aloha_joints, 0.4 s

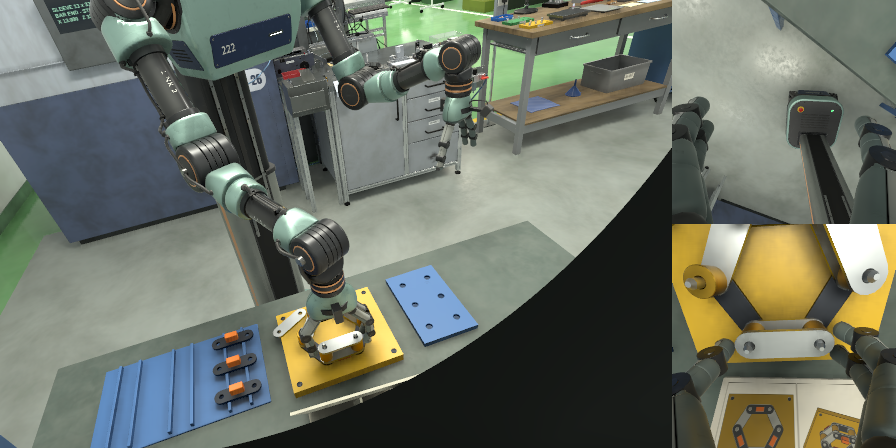R joints 27 4 57 4 -83 -62, 555 -273 62, 0 0 -100, 50 87 0, 89, tips 0 -55 146, 12 52 147, -12 51 147. L joints 18 4 97 4 -115 91, 497 261 210, 0 0 -100, 0 -100 0, 126, tips 0 75 145, 12 -74 147, -12 -74 147. Torso joints 945. Base. Camera 937 -578 680, -61 55 -58, 73 67 -14
[0.309, 0.074, 1.699, 0.078, -2.007, 1.581, 1.00, 0.000, 0.075, 0.145, 0.012, -0.074, 0.147, -0.012, -0.074, 0.147, 0.471, 0.070, 0.987, 0.067, -1.456, -1.090, 0.70, 0.000, -0.055, 0.146, 0.012, 0.052, 0.147, -0.012, 0.051, 0.147, 0.945, 0.000, 0.000, 0.000]

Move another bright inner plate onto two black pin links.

[0.309, 0.074, 1.700, 0.078, -2.007, 1.581, 1.00, 0.000, 0.075, 0.145, 0.012, -0.074, 0.147, -0.012, -0.074, 0.147, 0.470, 0.070, 0.996, 0.067, -1.463, -1.089, 0.75, 0.000, -0.057, 0.146, 0.012, 0.055, 0.147, -0.012, 0.055, 0.147, 0.945, 0.000, 0.000, 0.000]
